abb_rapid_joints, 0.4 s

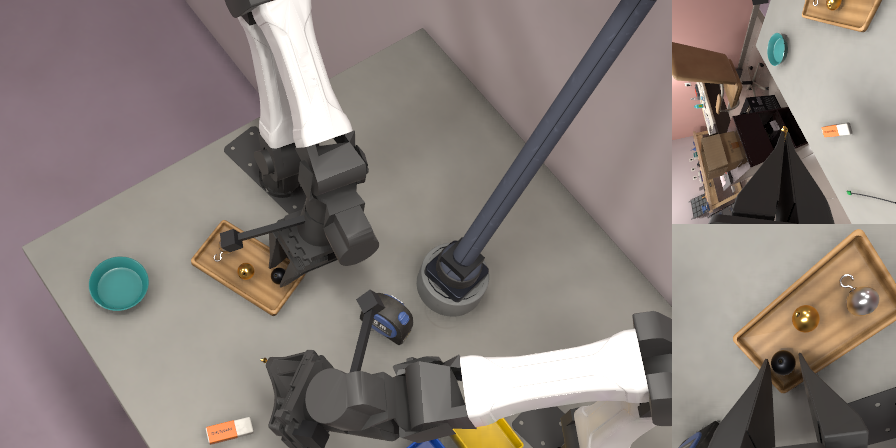R joints 70 -27 149 55 100 -95, 180 -179 827, 17 -1 -98, -26 -96 -4, 31. L joints 41 -2 113 18 71 70, 318 -48 980, 33 -72 -61, -19 58 -79, 1. Camera 614 213 2140, -37 -27 -89, -71 70 9
T_ROB_R: MoveAbsJ [69.9,-27.3,149.2,54.9,99.5,-95.1], vmax, fine, tool0;
T_ROB_R: g_MoveTo 30.9;
T_ROB_L: MoveAbsJ [40.7,-1.5,113.5,18.1,70.5,70.2], vmax, fine, tool0;
T_ROB_L: g_MoveTo 1.4;

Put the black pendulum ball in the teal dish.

T_ROB_R: MoveAbsJ [70.3,-25.3,149.2,54.5,99.5,-95.1], vmax, fine, tool0;
T_ROB_L: g_MoveTo 0.0;
